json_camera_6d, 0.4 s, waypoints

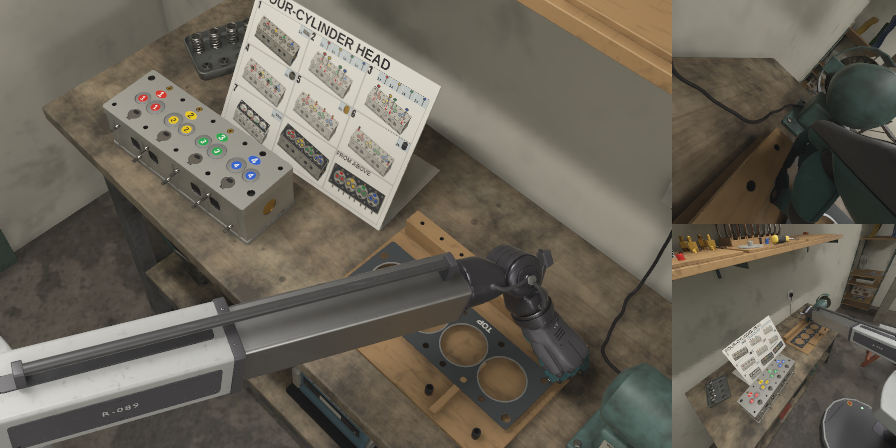R 361 234 1378, 1 58 82, 77 52 -38, 0, tips 18 37 104, 19 56 104, 7 33 80, -8 30 72, -17 31 63. Base. Camera 1274, 0 -58 -81
{"arm": {"position": [0.361, 0.234, 1.378], "rotation": [0.641, -0.629, 0.440, 0.767, 0.519, -0.377], "gripper": 0.000, "thumb": [0.018, 0.037, 0.104], "index": [0.019, 0.056, 0.104], "middle": [0.007, 0.033, 0.080], "ring": [-0.008, 0.030, 0.072], "little": [-0.017, 0.031, 0.063]}, "base": [0.000, 0.000, 0.000]}

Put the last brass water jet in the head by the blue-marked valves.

{"arm": {"position": [0.343, 0.214, 1.367], "rotation": [0.618, -0.644, 0.451, 0.786, 0.500, -0.364], "gripper": 0.000, "thumb": [0.017, 0.039, 0.102], "index": [0.020, 0.052, 0.102], "middle": [0.007, 0.033, 0.077], "ring": [-0.008, 0.029, 0.069], "little": [-0.016, 0.031, 0.062]}, "base": [0.000, 0.000, 0.000]}
